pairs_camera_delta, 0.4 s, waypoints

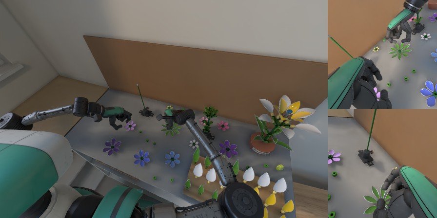R 14 82 809, -21 66 72, -18 -75 63, 10, tips 17 28 106, 18 63 107, 7 43 73, -10 40 65, -21 39 59. L -197 81 737, 26 74 62, -71 58 -41, 12, tips 17 -28 107, 18 -66 108, 6 -44 74, -10 -40 66, -22 -39 60. Base. Camera 761, -10 -64 -76

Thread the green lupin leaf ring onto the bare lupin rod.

R: position x=+17 y=+24 z=+23 rotation rx=+0.0 ry=+1.0 rz=+1.2 grip=+1 thumb thumb_x=+0 thumb_y=+1 thumb_z=+0 index index_x=-1 index_y=+2 index_z=+1 middle middle_x=+0 middle_y=+0 middle_z=+0 ring ring_x=+0 ring_y=+0 ring_z=+1 little little_x=+0 little_y=+0 little_z=+1 | L: position x=+84 y=+96 z=+64 rotation rx=-2.2 ry=+9.8 rz=+6.8 thumb thumb_x=+0 thumb_y=+0 thumb_z=+0 index index_x=+0 index_y=+0 index_z=+0 middle middle_x=+0 middle_y=+0 middle_z=+0 ring ring_x=+0 ring_y=+0 ring_z=+0 little little_x=+0 little_y=+0 little_z=+0 | base forward=+0 left=+0 turn_left=+0.0
